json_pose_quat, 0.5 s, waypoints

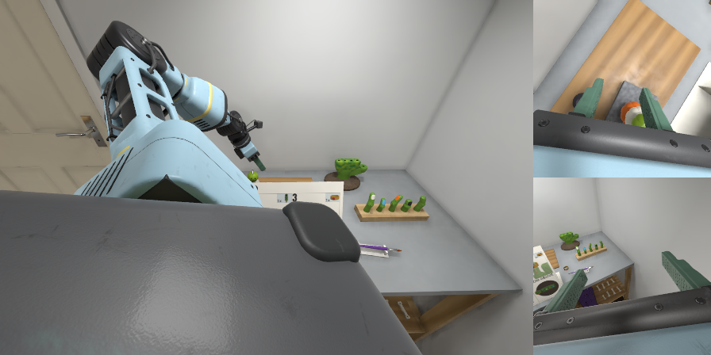R 435 -140 506, 70 64 -31, 71 -66 23, 110. L 244 721 169, 48 7 -87, 14 -99 -1, 54. Head 75 38. Camera 104 83 607, 20 76 -62, 97 -26 0
{"right": {"position": [0.435, -0.140, 0.506], "rotation": [0.144, -0.713, -0.385, -0.568], "gripper": 0.110}, "left": {"position": [0.244, 0.721, 0.169], "rotation": [0.021, -0.966, -0.066, -0.250], "gripper": 0.054}, "head": [1.310, 0.663]}

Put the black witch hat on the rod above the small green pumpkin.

{"right": {"rotation": [0.140, -0.715, -0.380, -0.569]}, "left": {"position": [0.224, 0.765, 0.129], "rotation": [-0.002, -0.994, 0.051, -0.100]}, "head": [1.309, 0.663]}
